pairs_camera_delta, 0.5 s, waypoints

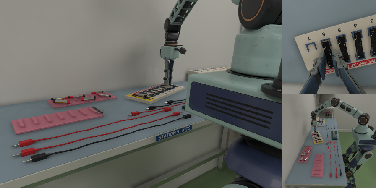R 141 -67 1133, -4 96 27, -57 20 -80, 16. Base. Camera 284, 4 -96 -27

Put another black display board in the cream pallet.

position x=+0 y=+10 z=+3 rotation rx=+0.1 ry=+0.0 rz=+0.0 grip=-5 | base forward=+0 left=+0 turn_left=+0.0
